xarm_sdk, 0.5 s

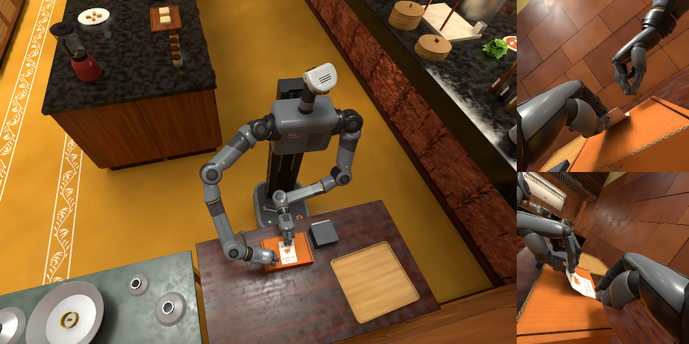R 577 -202 131, 2 52 -85, 36 79 49, 0, tips 16 39 123, 24 49 124, 6 50 124, -13 41 62. L 510 -130 120, 72 3 -70, -69 -9 -72, 0, tips 17 -40 123, 24 -51 124, 6 -53 123, -14 -43 56. Base. Camera 882 -341 1419, -52 9 -85, 13 99 2
right.set_servo_cartesian([576.5, -201.6, 131.0, 149.9, -10.1, 161.1])
right.set_gripper_position(0)
right.move_thumb(15.7, 38.6, 123.5)
right.move_index(23.7, 49.2, 124.4)
right.move_middle(5.6, 49.7, 124.3)
right.move_ring(-13.3, 41.3, 62.3)
left.set_servo_cartesian([510.2, -129.9, 119.8, -134.3, -2.4, -85.3])
left.set_gripper_position(0)
left.move_thumb(16.6, -39.7, 122.8)
left.move_index(23.9, -51.2, 124.4)
left.move_middle(5.6, -52.7, 123.4)
left.move_ring(-13.6, -43.0, 56.1)
base.move(0.0, 0.0, 0.0)

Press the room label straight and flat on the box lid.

right.set_servo_cartesian([579.2, -133.1, 100.3, 149.9, -10.1, 161.1])
right.move_thumb(15.8, 41.6, 122.7)
right.move_index(23.7, 51.3, 124.5)
right.move_middle(5.6, 48.9, 123.9)
right.move_ring(-13.2, 41.3, 62.2)
left.set_servo_cartesian([505.7, -130.3, 104.0, -140.0, -2.0, -85.1])
left.move_thumb(18.6, -52.5, 117.8)
left.move_index(22.9, -42.6, 120.7)
left.move_middle(5.6, -48.1, 120.4)
left.move_ring(-13.6, -43.0, 56.0)
